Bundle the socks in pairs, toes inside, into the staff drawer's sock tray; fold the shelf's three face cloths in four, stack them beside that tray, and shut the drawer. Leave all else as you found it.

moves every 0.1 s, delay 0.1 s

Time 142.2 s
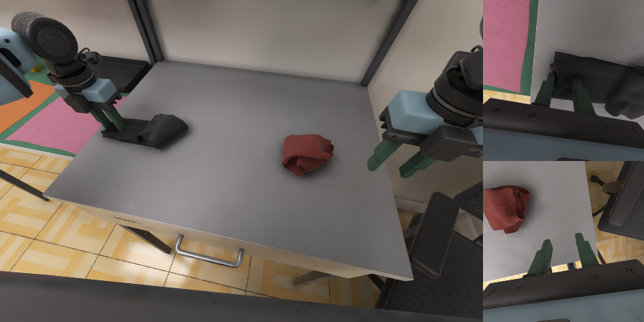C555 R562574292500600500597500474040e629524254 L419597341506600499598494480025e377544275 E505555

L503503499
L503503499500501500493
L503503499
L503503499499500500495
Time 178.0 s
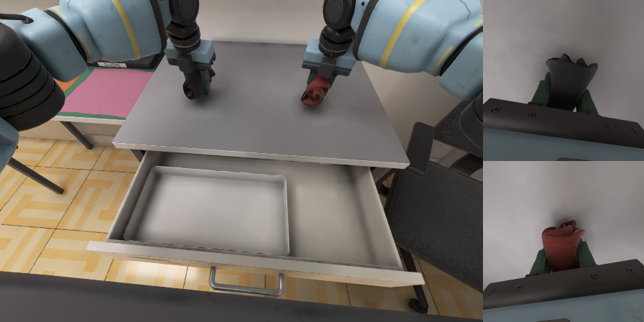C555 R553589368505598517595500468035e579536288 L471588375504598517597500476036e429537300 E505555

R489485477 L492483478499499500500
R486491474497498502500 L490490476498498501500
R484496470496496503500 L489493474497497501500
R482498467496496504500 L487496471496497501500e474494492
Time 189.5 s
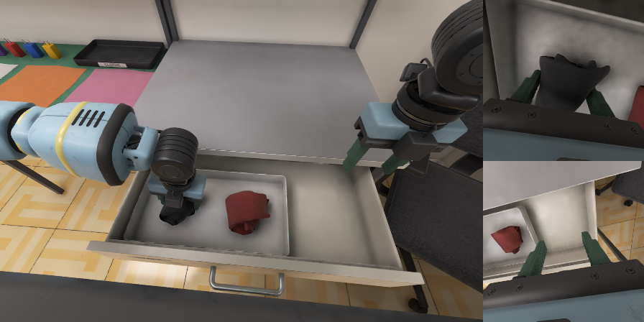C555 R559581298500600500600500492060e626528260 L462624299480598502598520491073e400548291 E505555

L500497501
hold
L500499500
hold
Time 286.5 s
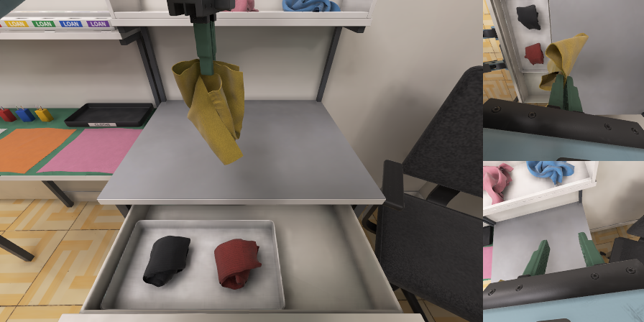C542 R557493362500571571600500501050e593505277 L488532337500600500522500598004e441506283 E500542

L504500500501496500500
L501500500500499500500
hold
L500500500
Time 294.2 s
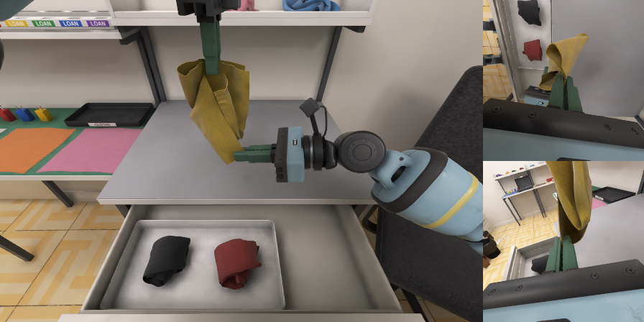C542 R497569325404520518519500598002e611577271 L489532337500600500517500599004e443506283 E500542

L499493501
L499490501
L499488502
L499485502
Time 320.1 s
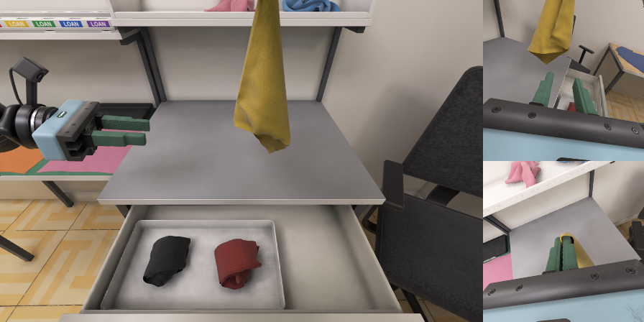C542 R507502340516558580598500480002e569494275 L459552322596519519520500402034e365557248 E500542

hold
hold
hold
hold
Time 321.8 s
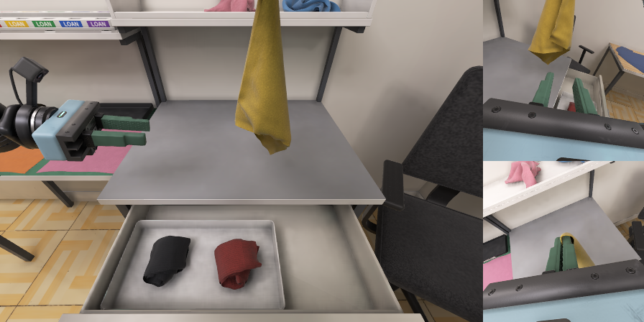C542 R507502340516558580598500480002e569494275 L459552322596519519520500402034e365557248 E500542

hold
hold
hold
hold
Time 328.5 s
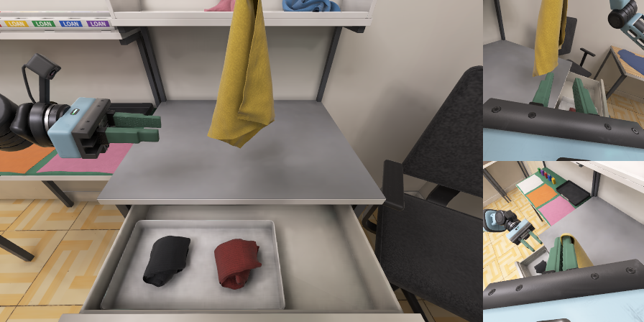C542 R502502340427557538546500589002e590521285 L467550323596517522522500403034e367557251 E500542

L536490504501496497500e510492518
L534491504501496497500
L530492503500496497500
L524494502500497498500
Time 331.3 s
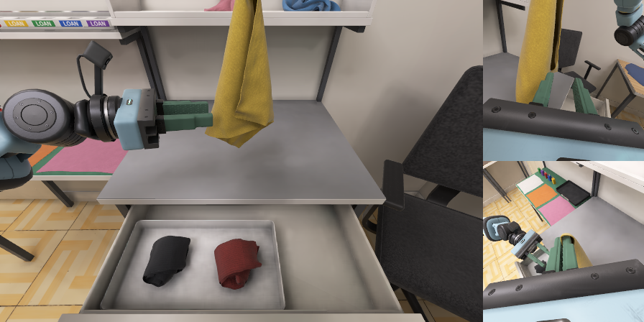C542 R502501340427557538546500589002e590521285 L488544325595510530530500405034e375552263 E500542

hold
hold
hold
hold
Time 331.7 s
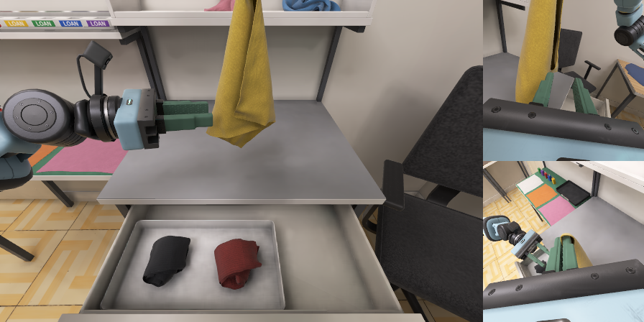C542 R502501340427557538546500589002e590521285 L488544325595510530530500405034e375552263 E500542

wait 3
L503500500
L506500501
L509501503
L511501504
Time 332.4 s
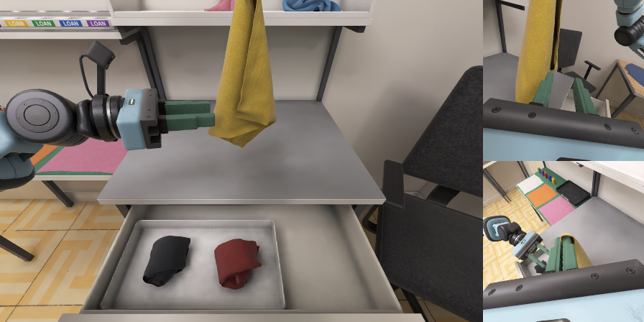C542 R502501340427557538546500589002e590521285 L489544325595510530530500405034e375552264 E500542

L513500505
L514499505
L513500506
L511500507
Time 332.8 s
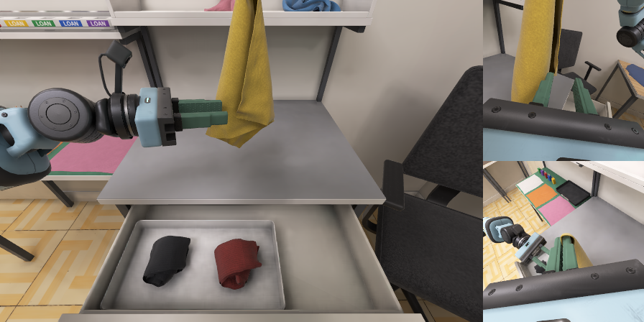C542 R502501340427557538546500589002e590521285 L494544327595510530530500405034e379551268 E500542

L508500506
L505500505
Le502494502
L501500501
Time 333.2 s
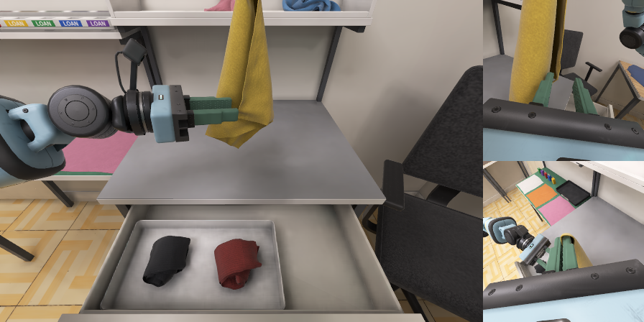C542 R502501340427557538546500589002e590521285 L498544330595510530530500405034e382551271 E500542

hold
hold
hold
hold
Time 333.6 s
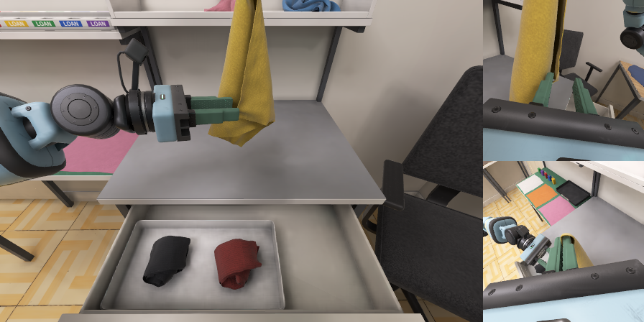C542 R502502340427557538546500589002e590521285 L498544330595510530530500405034e382549271 E500542

hold
hold
hold
hold
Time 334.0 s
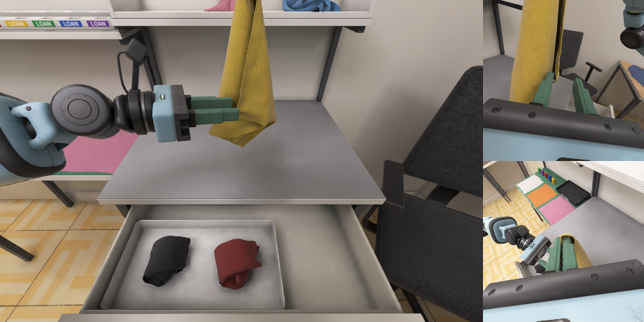C542 R502502340427557538546500589002e590521285 L498544330595510530530500405034e382549271 E500542

hold
hold
hold
hold
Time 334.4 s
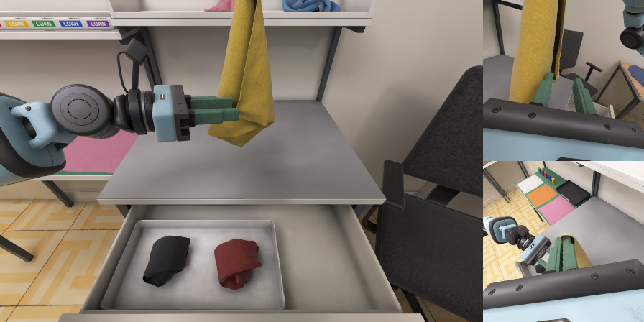C542 R502502340427557538546500589002e590521285 L498544330595510530530500405034e382549271 E500542

hold
hold
hold
hold
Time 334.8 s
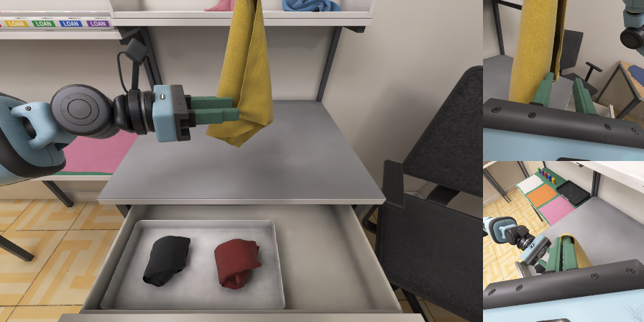C542 R502502340427557538546500589002e590521285 L498544330595510530530500405034e382549271 E500542

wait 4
L504500501
L508501503
L512502504
L513504504
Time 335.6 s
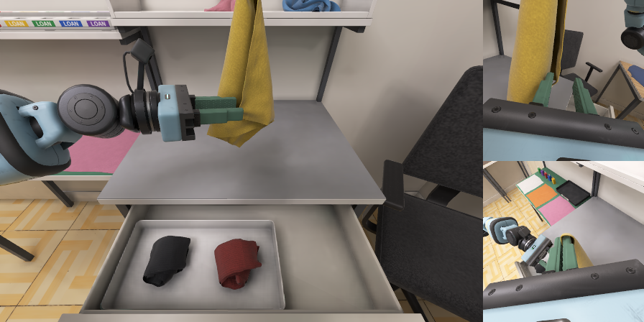C542 R502502340427557538546500589002e590521285 L501545331595510530530500405034e384549272 E500542

L512505502
L509506500
L504504500
hold
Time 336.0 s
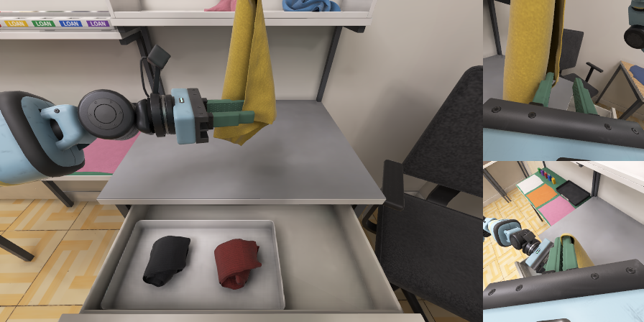C542 R502502340427557538546500589002e590521285 L505547332595510530530500405034e387549275 E500542

hold
L500500500500500500466
hold
hold
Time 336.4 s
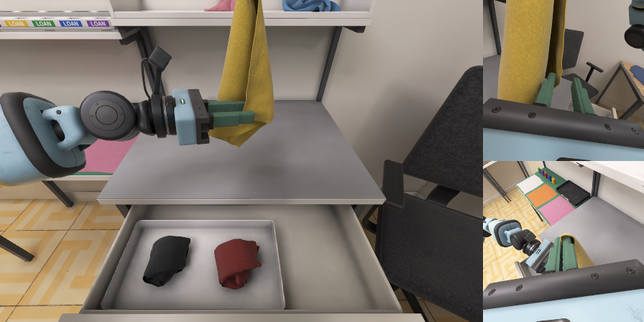C542 R502502340427557538546500589002e590521285 L505547332595510530530500405022e387549275 E500542

hold
hold
hold
hold
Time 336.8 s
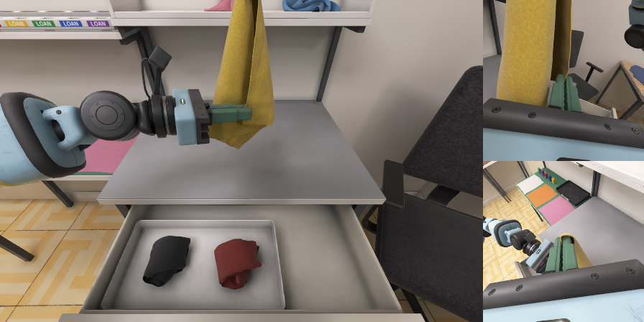C542 R502502340427557538546500589002e590521285 L505547332595510530530500405002e387549275 E500542

hold
hold
hold
hold
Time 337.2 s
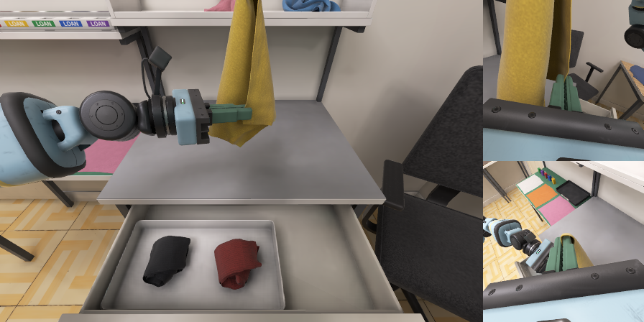C542 R502502340427557538546500589002e590521285 L505547332595510530530500405002e387549275 E500542

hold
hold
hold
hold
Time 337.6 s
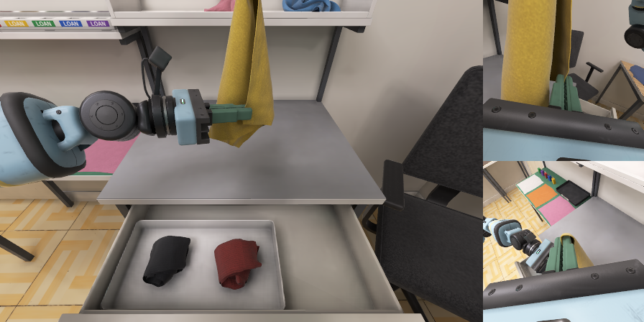C542 R502502340427557538546500589002e590521285 L505547332595510530530500405002e387549275 E500542

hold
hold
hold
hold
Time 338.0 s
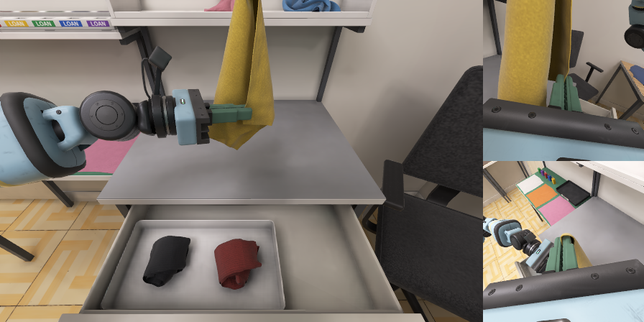C542 R502502340427557538546500589002e590521285 L505547332595510530530500405002e387549275 E500542

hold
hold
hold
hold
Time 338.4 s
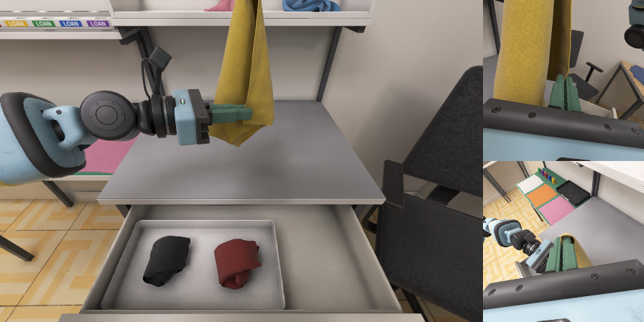C542 R502502340427557538546500589002e590521285 L505547332595510530530500405002e387549275 E500542

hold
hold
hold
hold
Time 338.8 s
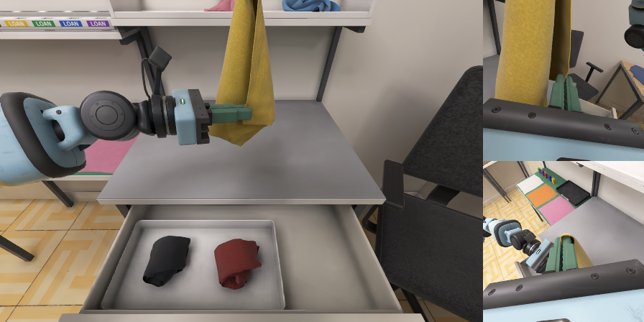C542 R502502340427557538546500589002e590521285 L505547332595510530530500405002e387549275 E500542

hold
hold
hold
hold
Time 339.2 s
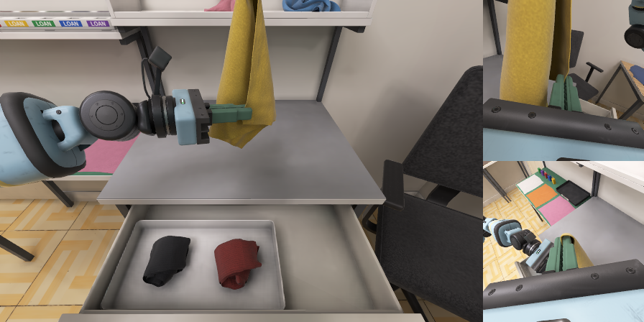C542 R502502340427557538546500589002e590521285 L505547332595510530530500405002e387549275 E500542

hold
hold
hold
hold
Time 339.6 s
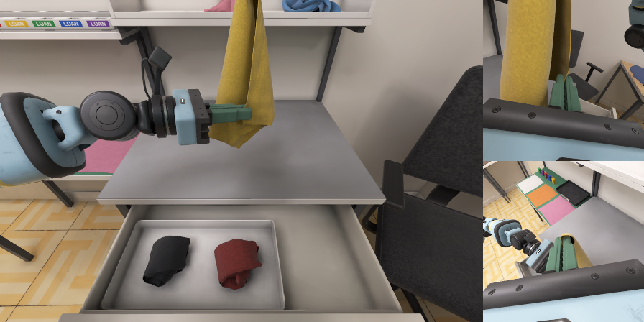C542 R502502340427557538546500589002e590521285 L505547332595510530530500405002e387549275 E500542

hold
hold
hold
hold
R500500499498501501500 L499499499
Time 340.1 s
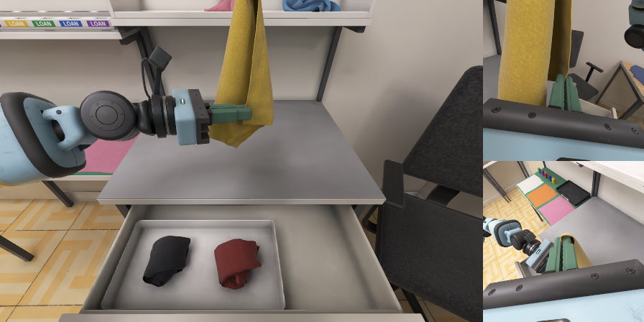C542 R502502340427557538546500589002e590521285 L505547332595510530530500405002e387549275 E500542

R500501499495504501500 L499499497
R501501499492506502500 L498499495
R501501499490508503500 L497499493
R502502499489509504500 L497498492
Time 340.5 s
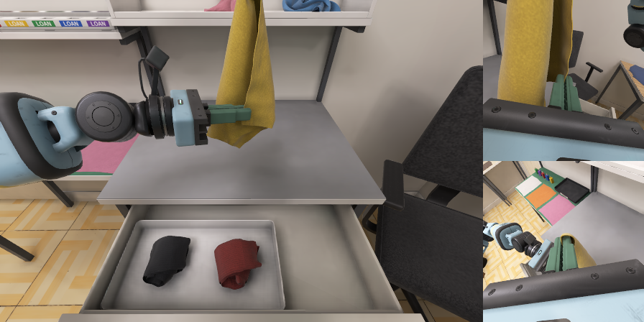C542 R502502340428559538552509585002e590520285 L504546330595510530530500405002e386548275 E500542

R502502498488510504500 L496498492
R503502498487511504500 L496498492500499500500
R502502498487511504500e502493497 L496498492
R502503499487511504500 L497497492
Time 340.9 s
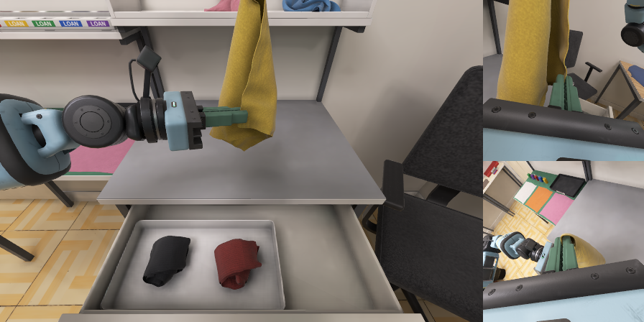C542 R503503339431562538563527573002e590519285 L503546327595510531531500405002e384546273 E500542

R503502498487510504500 L497498493
R503503498487510504500 L497498493
R503503498487511504500 L496498494
R503503498487511503500 L496498494
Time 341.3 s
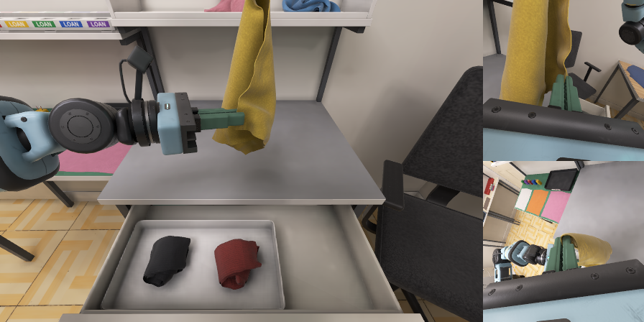C542 R504504338433565536572543555002e590518284 L501545324595510531531500405002e381544271 E500542

R503503497487510504500 L496498494
R503503497487510504500 L496497495
R504504498487511504500 L496497495
R503503497487511504500 L496497496
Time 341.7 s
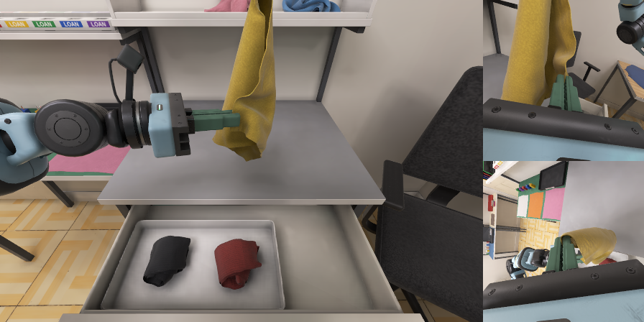C542 R506506337435568534576556534002e590517284 L500544322595510531531500405002e379542269 E500542

R503503497487511504500 L496498497
R504503497487510504500 L496498497499501502500
R504503497487509505500 L496499497499502504500
R503503497487509506500 L496499497499502505500
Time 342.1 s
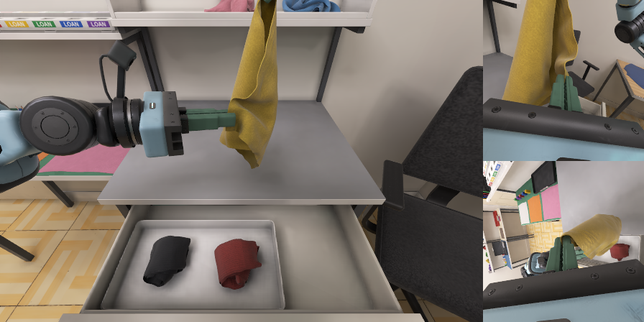C542 R507507336436571530576564510002e591517284 L498543320595512530530500405002e378542267 E500542

R503504497487509507500 L496500497499502506500
R503504496487509507500e508503498 L495499497499503507500
R504504496487509507500 L495499497498503507500
R504503496487509507500 L495499497498503507500
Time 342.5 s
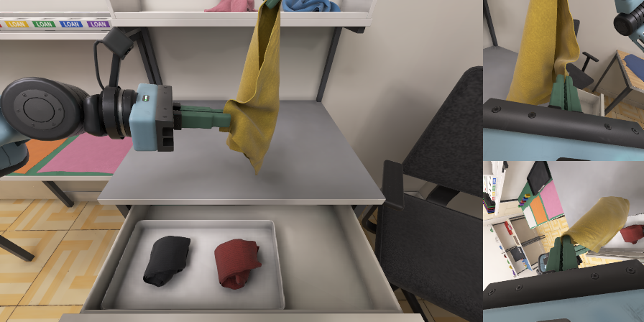C542 R508509335433570526569571486002e593518283 L496543319594521526527501404002e377540266 E500542

R504505496487509507500 L495499498499503507500
R504504496487509507500 L495499498499503507500
R505504496487509506500 L495499497499502506500
R505504496487509506500 L495498497499502506500
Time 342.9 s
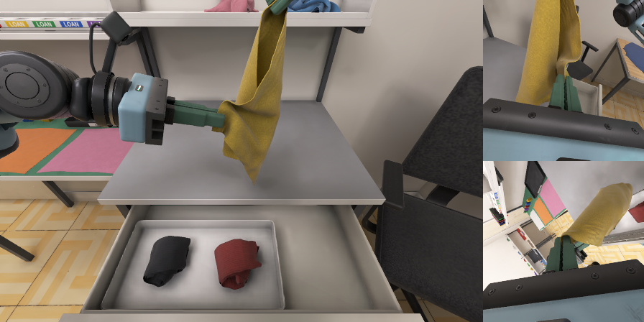C542 R510510333429567522558573463002e596521283 L494542318592531522523502403002e377537266 E500542

R505504496487509507500 L495499498499503507500e501491500
R505505496487509507500 L496499498499503507500e503491501
R505506496487508507500 L496499498499503506500e502491500
R505505496487509507500 L495499498498503506500e502494501
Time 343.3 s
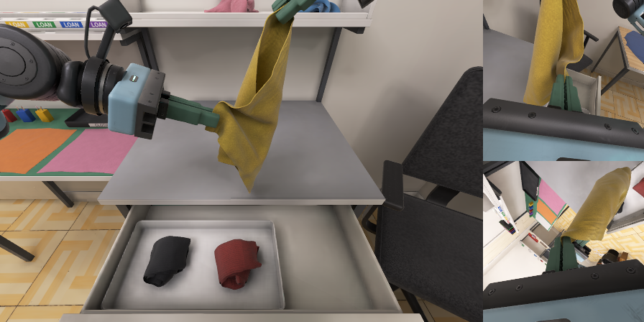C542 R512513331426564518545568442002e600524282 L492542317590540518519502402002e378534266 E500542

R505504496487509507500 L495498498499503507500e504492502
R505505496487509506500 L496499498499503507500
R505506496487509506500 L496499498499503507500
R505505496487509507500 L496498499499503507500
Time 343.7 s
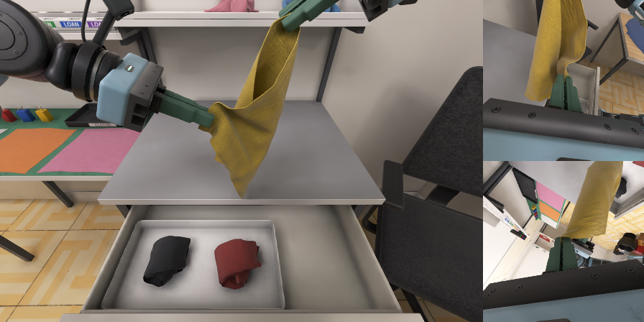C542 R515515330422560517530559425002e604527281 L490541316586549513514502401002e379531266 E500542

R505506496487509507500 L496498499499502507500
R506506496487509506500e512504493 L497498499499502507500
R505506495486509505500 L497499499499502507500
R506506495486509504500 L497499499499502507500
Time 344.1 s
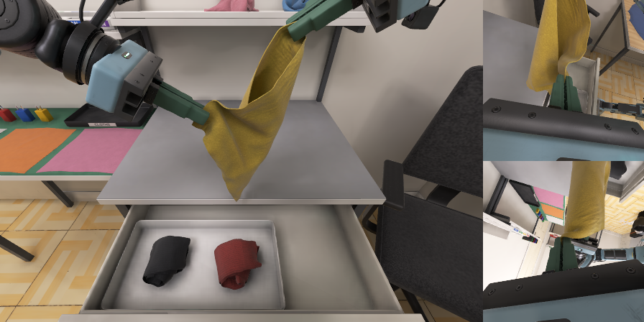C542 R517516328419556516513544411002e610529278 L488540315581558510511502401002e381527267 E500542

R505507495486508503500 L497498500500501508500
R506508495485508502500 L497499500500501509500e507484501
R506508495485509502500 L497499500500501509500
R506508495486509502500 L497499500500501508500
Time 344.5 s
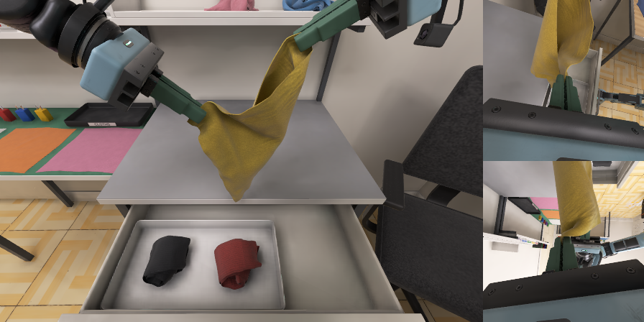C542 R519520325419556514500524403002e613531276 L487540315573567508509502400002e384523268 E500542

R505510494486508502500 L497499499500501508500
R506509495485509502500 L496498500500501509500
R506509494485509502500 L496498500500501509500
R506509494485508502500 L497498500500501509500
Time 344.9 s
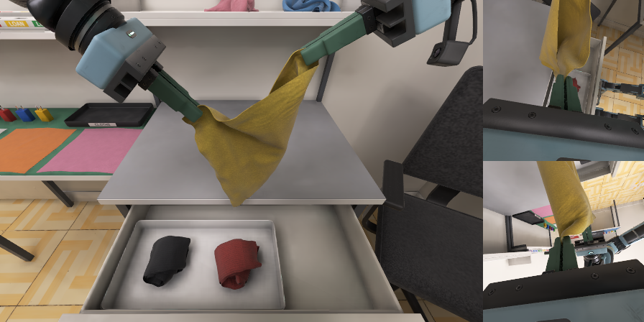C542 R522524323419557513486503401002e617532273 L485539315564576507507503400002e387518269 E500542

R506510494485508503500 L497498500500501509500
R506510494486509503500 L497498500500501508500e510496506
R506510494486509502500e511500491 L497498500500501508500
R505510493486508502500e511490487 L497499500499501508500e511498507
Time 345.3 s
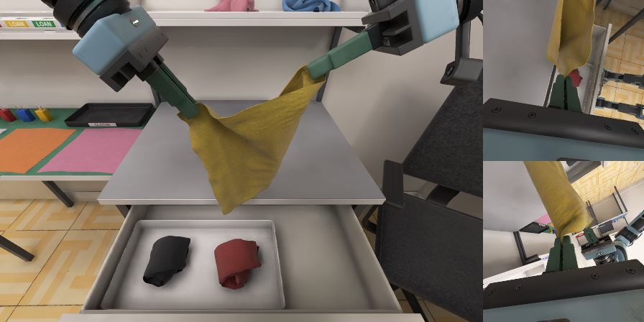C542 R524528321418557511474481405002e620534271 L484539315555584506505504400002e391515271 E500542

R506510493486508502500e513475480 L497498500500501508500
R506510493486508502500e512468476 L498498500500501509500e511497506
R506509493486509502500e509468477 L498497500500501509500
R506510494486508502500e506473480 L498499501500501508500
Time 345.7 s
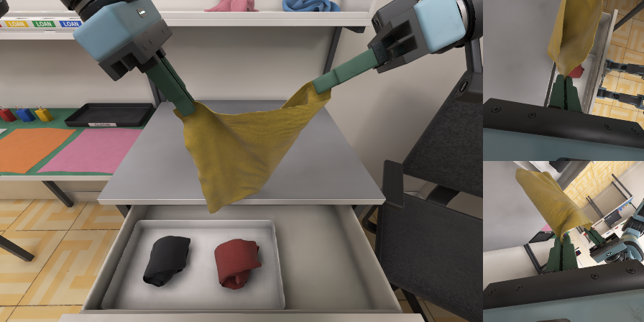C542 R527533318418557509464460416002e626525263 L483537315544590505504504400002e396513273 E500542

R506509495488508502500e504477482 L498498501500501507500
R505508496490506501500e502483487 L498498500500501506500
R504506497493504501500e501488491 L499498500500501504500
R501503498496502500500e500492495
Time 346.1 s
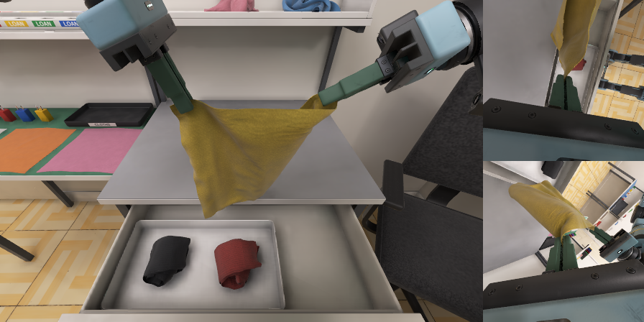C542 R529536316418556508456446428002e628516256 L482537315535594504502504400002e400510275 E500542

R500502499498501500500
hold
hold
hold
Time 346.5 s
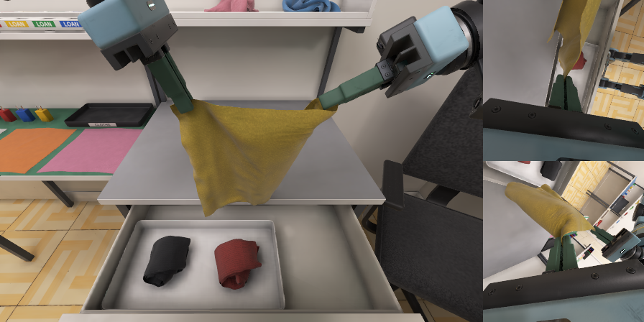C542 R529537315418556508455444430002e628514254 L482537315534594504502504400002e401510275 E500542

hold
hold
hold
hold
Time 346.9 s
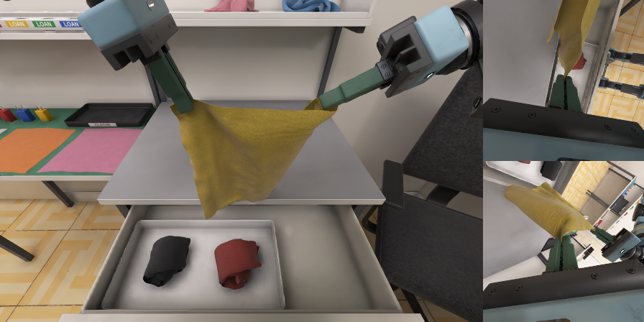C542 R529537315418556508455444430002e628514254 L482537315534594504502504400002e401510275 E500542

hold
hold
hold
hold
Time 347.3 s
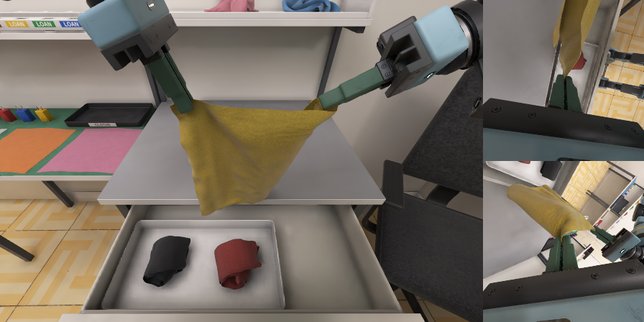C542 R529537315418556508455444430002e628514254 L482537315534594504502504400002e401510275 E500542

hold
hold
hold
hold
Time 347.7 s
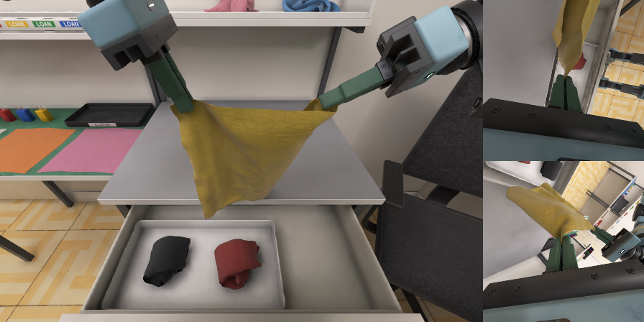C542 R529537315418556508455444430002e628514254 L482537315534594504502504400002e401510275 E500542

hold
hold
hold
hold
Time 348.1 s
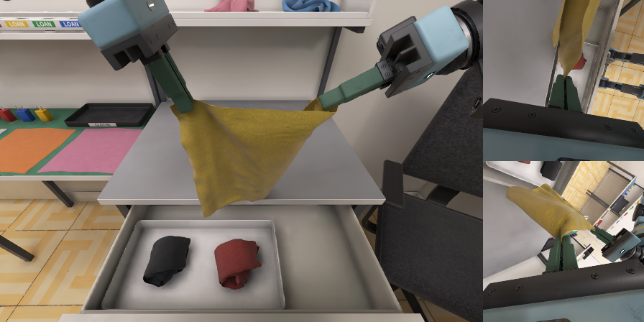C542 R529537315418556508455444430002e628514254 L482537315534594504502504400002e401510275 E500542

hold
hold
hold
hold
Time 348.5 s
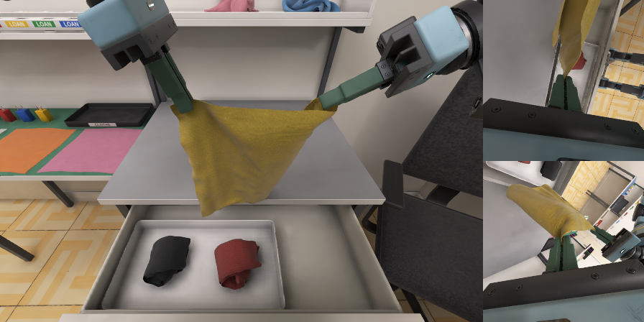C542 R529537315418556508455444430002e628514254 L482537315534594504502504400002e401510275 E500542

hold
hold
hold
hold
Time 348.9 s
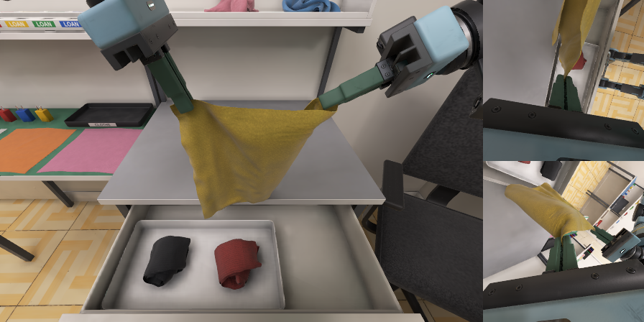C542 R529537315418556508455444430002e628514254 L482537315534594504502504400002e401510275 E500542

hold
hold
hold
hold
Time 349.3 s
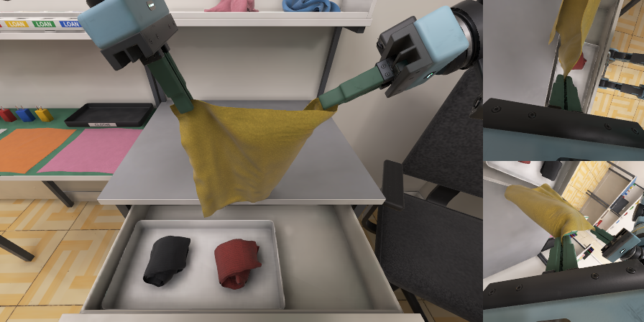C542 R529537315418556508455444430002e628514254 L482537315534594504502504400002e401510275 E500542

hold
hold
L499500500
L497500500
L495500500
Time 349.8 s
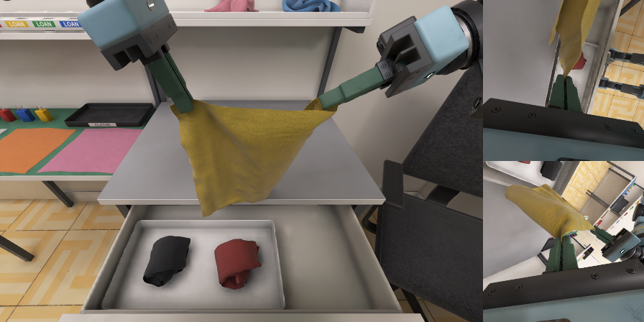C542 R529537315418556508455444430002e628514254 L482537315534594504502504400002e401510275 E500542

L494500500
L494500500
L494500500
L494500500
